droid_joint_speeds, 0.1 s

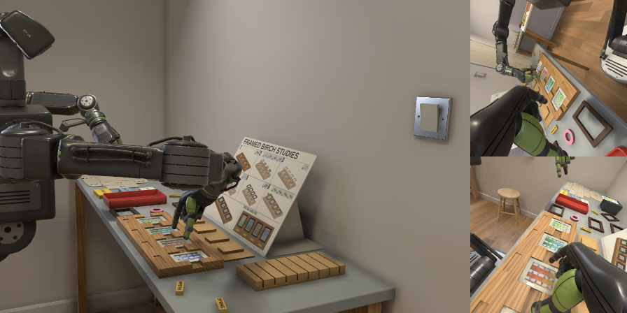R joints 89 36 -101 89 130 -63 -44, 412 -64 61, -35 -1 -94, -1 100 -1, 52, tips 14 1 125, 15 93 126, 6 43 74, -10 40 66, -21 39 59. L joints 56 109 -53 126 136 -58 -94, 319 334 172, 44 -3 -90, 8 100 1, 64, tips 15 7 124, 15 -100 125, 6 -44 75, -10 -40 66, -22 -39 59. Torso joints 346. Base. Camera 19 -1223 461, 42 89 -16, 91 -42 3

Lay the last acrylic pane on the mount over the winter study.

[0.06, 0.52, 0.11, 0.30, -0.36, 0.15, -0.30, 0.45, 0.000, 0.000, 0.000, 0.000, 0.000, 0.000, 0.000, 0.000, 0.000, 0.000, 0.000, 0.000, 0.000, 0.000, 0.000, 0.00, 0.00, -0.01, 0.00, 0.00, 0.01, -0.01, 0.34, 0.000, 0.000, 0.000, 0.000, 0.000, 0.000, 0.000, 0.000, 0.000, 0.000, 0.000, 0.000, 0.000, 0.000, 0.000, 0.002, 0.000, 0.000, 0.00]
